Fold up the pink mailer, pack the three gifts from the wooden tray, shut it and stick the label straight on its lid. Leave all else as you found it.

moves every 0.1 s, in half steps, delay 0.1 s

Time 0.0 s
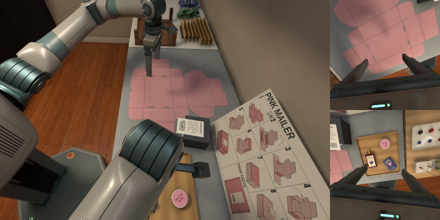C554 R500621272500600500476500403128e449565205 L494630410500600500475500403128e425587451

R497498500 L497498500
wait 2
R497500497e504498502 Le502492499
R497500497e504496499 L497498497e500488500
Re506492498 L497498497e498484501
Re506490498 Le498482501
Re506488498 Le497480503
Re507484496 Le497476503
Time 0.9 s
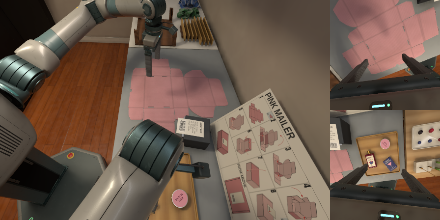C554 R500621272500600500475500403128e450564204 L494630410500600500475500403128e424585452

Re507482496 Le497472503
Re509480495 Le497468503
Re510480497 Le495466504
Re510478497 Le495462504
Re510476497 Le495458504
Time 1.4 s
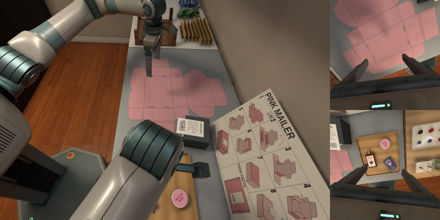C554 R500621272500600500476500403128e451560203 L494630410499600500475500403128e423580453

Re509476498 Le497456503
Re509478498 Le497456503
Re509478498 Le498456501
Re509476498 L497498500e498454501
Re507474499 Le498450501
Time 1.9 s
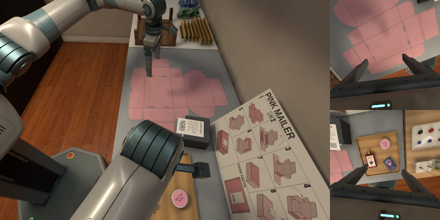C554 R500621272500600500475500403128e452553201 L494630410499600500475500403128e422570453

Re507476499 Le500450500
Re508478501 Le502450499
Re507476502 Le503448500
Re507478502 Le504450499
Re507480502 Le504452499
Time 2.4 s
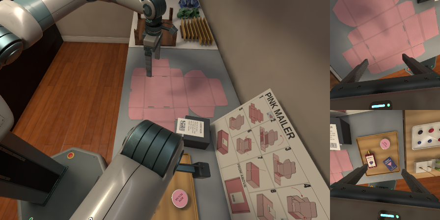C554 R500621272500600500475500403128e454548201 L494630410499600500475500403128e421561454

Re505482503 Le506456498
Re505486503 Le506460498
R497496500 L499494498
Re503490503 Le506470498
hold
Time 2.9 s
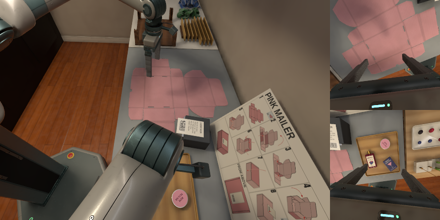C554 R500621272500600500475500403128e454545201 L494630410499600500475500403128e422554454

Re503492503 Le506478498
hold
hold
hold
hold
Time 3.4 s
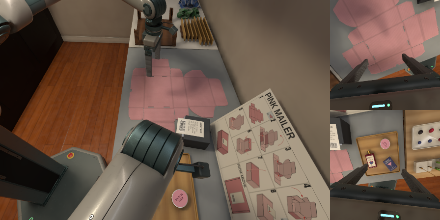C554 R500621272500600500475500403128e454544201 L494630410500600500475500403128e422552454

hold
R497496497 L497496497
R496496495 L496496495 B500501500
R496496493 L496496493 B500502501
R495498491 L498498491 B500503501
R495498488 L497498490 B500503501
R493498485 L498498486 B500503502
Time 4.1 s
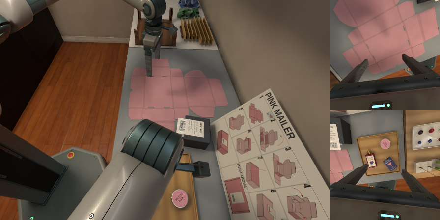C554 R500621273500600500476500403128e454544201 L494630410500600500476500403128e422551454

R493498482500502500500 L499496483500502500500 B500504502
R492498481 L499496480 B500505502
R492498478 L498496478 B501506502
R491498476 L496498477 B501507503
R491498474500502500500 L498496473500502500500 B500507503
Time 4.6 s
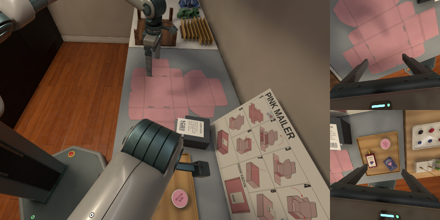C554 R500621273500600500476500403128e455544201 L494630410499600500476500403128e424550457

R491498471 L497496471 B500507503
R489496468 L497496469 B500508504
R489498465500502500500 L497496466500502500500e524476488 B500509504
R487498466500502500500 L500498466 B500510504
R488498463 L499498464500502500500 B501510504
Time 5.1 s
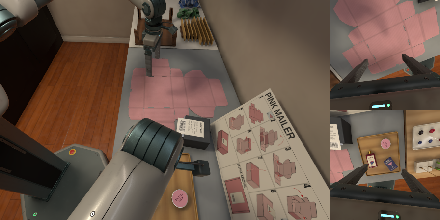C554 R500621273500600500476500403128e455544201 L494630411499600500476500403128e427547460

R487498459500502500500 L499498462500502500500 B501510505
R487498456500502500500 L498496457499504498500 B500511505
R486498452500504500500 L498496454 B500512505
R483498454 L498496454 B501512505
R484498453500504500500 L499498452500504500500 B501513505
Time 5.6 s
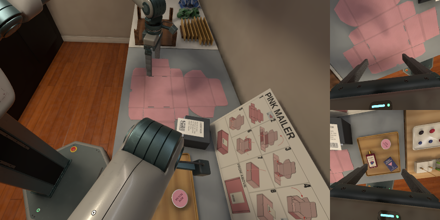C554 R500621273500600500476500403128e455544202 L494630411500600500476500403128e431543465

R484500450 L499498449 B500513505
R485498448500504500500 L499496449e542470472 B500514506
R482498447 L498496447500504500500 B501514506
R482496444500504500500 L498496444 B501514506
R482498444 L499498443500504500500 B500515506
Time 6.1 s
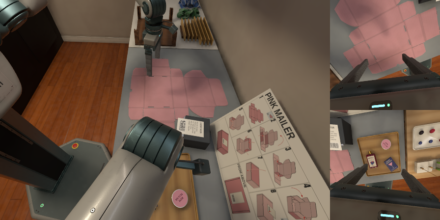C554 R500621274500600500476500403128e454544202 L494630411499600500475500403128e437538469

R481498440500504500500e472494461 L498498442 B500516507
R481498440 L498496442499504498500 B501516507
R481498440500504500500 L498498442e546476464 B501515507
R481498437 L500498438500504500500 B500516507
R480498436500504500500 L499496436500504500500 B500517507
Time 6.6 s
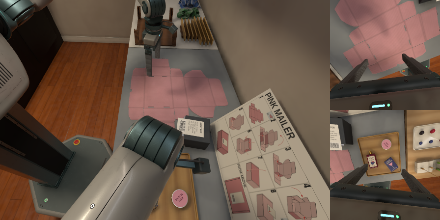C554 R500621274500600500476500403128e453543204 L494630411500600500476500403128e443534473

R480498436500504500500 L499498436500504500500 B501517507
R480498436500504500500 L499498436500504500500 B501517507
R480498433500504500500 L500498435500504500500 B501517507
R480498433500504500500 L499498433499504498500e548480455 B500517507
R478498433500504500500 L496498433499504498500 B500517508
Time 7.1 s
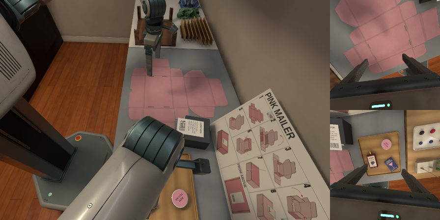C554 R500621274500600500476500403128e451543205 L495630411500600501476501403128e450531476

R478498433500504500500 L496496433499504498500 B501518508
R478498433500504500500 L499496433498504501500 B501518507
R480500433498504501500 L502498433498504501500 B501518507
R480500433498504501500 L500500432500506500500 B500518508
R479498431500504500500 L499498433e547486445 B501518508
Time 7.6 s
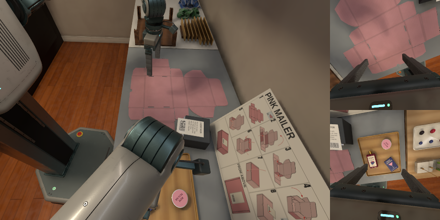C554 R500621274500600500476500403128e447545208 L494630411500600500476500403128e458527480

R478496433500504500500e455500462 L497498432499504498500e546486443 B501518507
R479498431500504500500e456500464 L497498432500504500500 B501517507
R480498433500506500500e455498465 L499498433498504501500 B500517508
R479500431 L499498433500504500500 B500518508
R479500434500504500500 L499498433500504500500 B501518507
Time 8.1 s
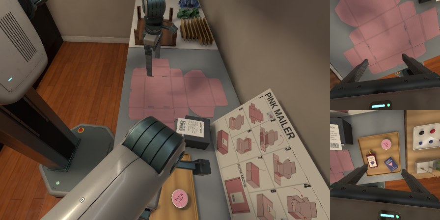C554 R500621274500600501476501403128e442545212 L494630411500600501476501403128e464524481

R479496437498504501500 L500498435499504498500 B501517507
R480498436498504501500 L500498435497504500500 B501517508
R479498434500504500500 L499498436497504500500e536494446 B500517507
R480498436499504498500 L497498437500504500500 B500517507
R479498437499504498500 L498498439500504500500 B500517507
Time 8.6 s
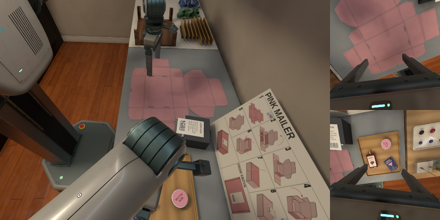C554 R500621273500600500476500403128e438546215 L495630411500600500476500403128e468523482

R480498439 L498498439500504500500 B501517507
R481498440500504500500 L500500440500504500500 B501516507
R482498442500504500500 L501500442500504500500 B501515507
R482498444500504500500 L499500443500504500500 B501515507
R481498443500504500500 L498498444499504498500 B500515506
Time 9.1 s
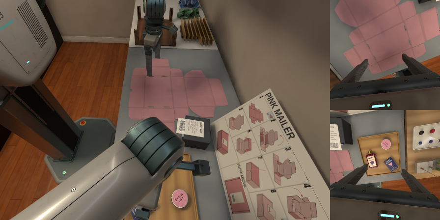C554 R500621273500600500476500403128e434547220 L495630411500600501476501403128e473522483

R483496446 L499498446e524500448 B500515506
R482496447498504501500 L498498447499504498500e523498449 B500515506
R483496449 L499498449e521498451 B501514506
R484498450498504501500 L500498450498504501500e521502454 B501513506
R486498452500504500500 L499498452 B501513506
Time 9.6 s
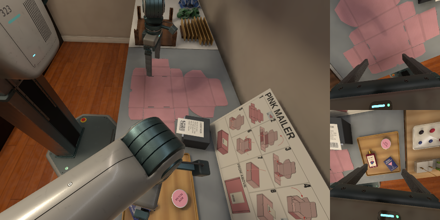C554 R500621273500600500476500403128e430548225 L494630411500600501476501403128e476522483

R484498453 L498498454500504500500 B500513505
R484498456 L498498457 B500512505
R484498459499502498500 L497498459 B500511505
R485498460 L498500460499502498500 B501511505
R489498462500504500500 L499500462 B501510504
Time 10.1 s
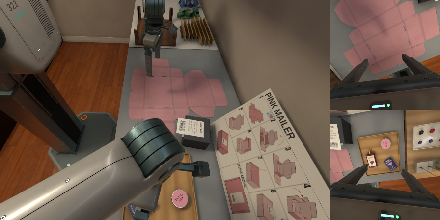C554 R500621273500600500476500403128e426549229 L494629410500600501476501403128e478522483

R489498465 L500500463497504500500 B500509504
R487498466 L500498466 B500509504
R486496468499502498500 L497498469 B500509504
R488496471 L498498473500502500500 B500508503
R491496474 L499498474e508500469 B500507503
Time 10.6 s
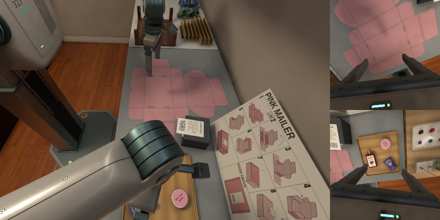C554 R500621272500600500476500403128e423550234 L494630410500600500475500403128e479523484

R491498476500502500500 L499498474 B501507503
R492498478 L499498477500502500500 B501506502
R493498482 L497498481 B500505502
R493496482 L496498483 B500505502
R493496485 L496498485 B500504502
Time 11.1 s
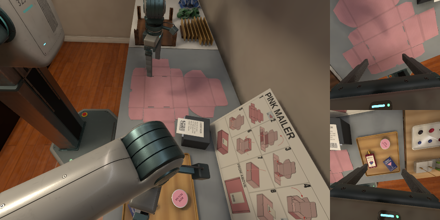C554 R500621272500600501476501403128e422551237 L494630409499600500475500403128e479523484

R494496490498502501500 L498498488 B500503501
R495498491 L499500490 B500503501
R496498493
L497500497 B500501501
R496496498
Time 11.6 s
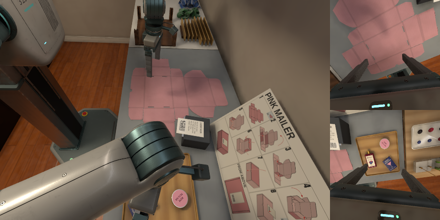C554 R499621272499600500475500403128e421551238 L494630409499600500476500403128e480523483

hold
L497498500
hold
L498498501
hold
hold
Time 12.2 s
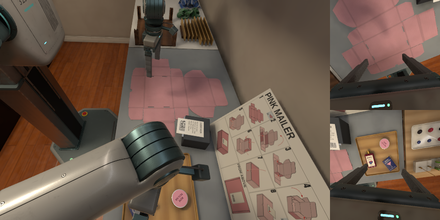C554 R499621271499600500475500403128e421551238 L494630409500600500476500403128e480523483

hold
R498498504
R500498513504502499500
R501500526507506499500
R502500537512510498500
R504502551516514500500
R504502564521516500500
R504500580527520501500
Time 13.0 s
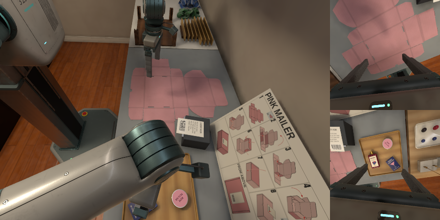C554 R500621277500600507470506405128e423552238 L494630409500600500476500403128e480523483

R505498593530524501500e512496505
R506494604535530502500
R507488614539534506500
R506482625545540510500
R505476634548544514500e521502509
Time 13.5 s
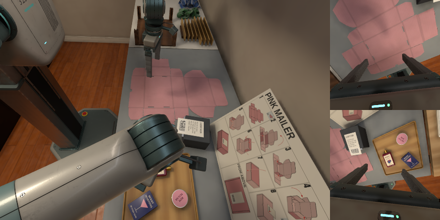C554 R501621294501597526455523414128e424552239 L494630409500600500476500403128e480523483

R506468641552548519500e519502507
R507458645556552526500e523504509
R510446648560558534500e525504511
R514438647562562539500e525504511
R517428645564564548500e525502511
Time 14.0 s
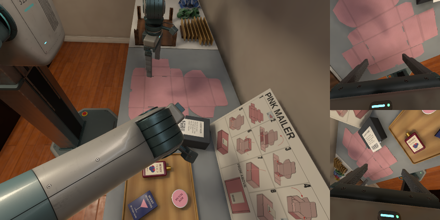C554 R503614325503580560423540451128e429552241 L494630409500600500476500403128e479523483

R522420638566568557500
R530414629568570566500
R539414618569572576500
R549414605569572583500e530510514 Le502502499
R557418590570574593500e533510517
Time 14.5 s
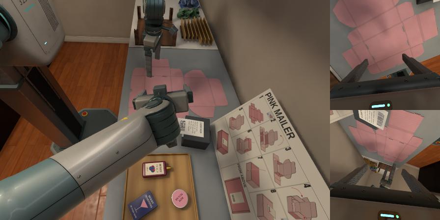C554 R509599351510549586401510506128e434554243 L494630409500600500476500403128e479523483

R566426575569574601500e531510516
R573440559569574607500e530512514
R580458543568574612500e531514516
R584478529568574618500e528516515
R585496515567574621500e533512517
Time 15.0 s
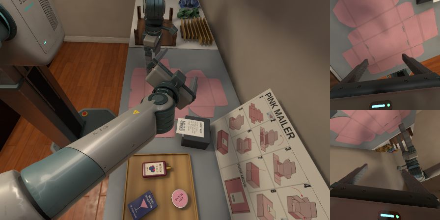C554 R523586364532522592435434538128e440555246 L494630409500600500476500403128e480523483

R583514503566574622500
R576532494563574622500
R567546486562574620500
R556554479561572616500
R542560475557572611500e528504518
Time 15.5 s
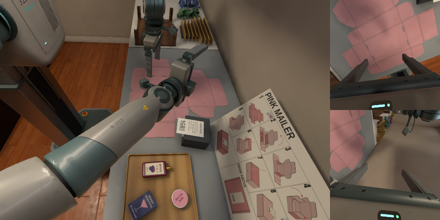C554 R539590364558523578525404510128e445556249 L494630409500600500476500403128e479523483

R531560471555572606500e528496518
R520558470551572601500e528490518
R508556472548574595500e528492518
R497554471545574591500e525490518 Le502502499
R482554473541572586500e527490517
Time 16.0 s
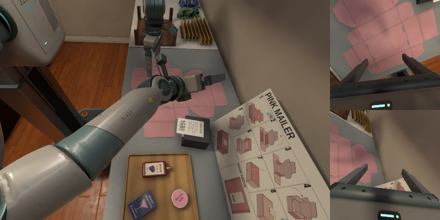C554 R545603358568545558572449454128e449556252 L494630409500600500476500403128e479523483

R470554473538572583500e524488519 Le502502496
R457552474534572578500e521488516
R447552474529572575500e523490518
R438548476525570573500e524488519 Le500502500
R431544477519568570500
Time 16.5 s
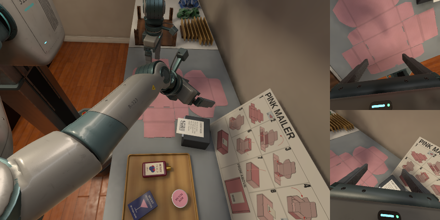C554 R539612353562567541556499417128e452554254 L494630409499600500476500403128e480522483

R424538478516566565500
R420532479512564561500
R415526480506562557500
R415522480502558553500
R416516481499554548500
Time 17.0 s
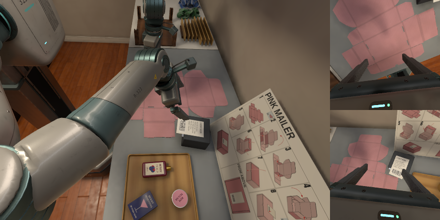C554 R523621347540589524502525403128e456552258 L494630409500600500476500403128e479522483

R419512482498550544500
R422506482495548541500
R426502481494544536500
R431498483491540533500
R435496484490534529500
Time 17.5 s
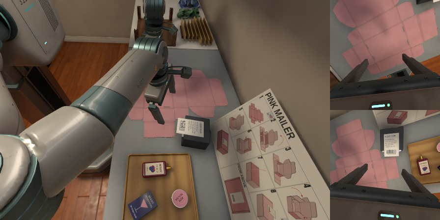C554 R508623343519598512463518409128e458550260 L494630409500600500476500403128e479522483

R442494486489530525500
R448492488490526522500
R457492489491522518500e509504508
R464492491492518515500
R471494493493514511500
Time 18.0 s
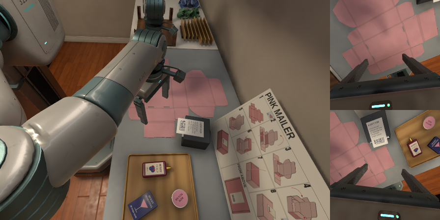C554 R499623340506600503445506417128e459548261 L494630409500600500476500403128e479522483

R478494495495510509500
R485496497
hold
hold
hold
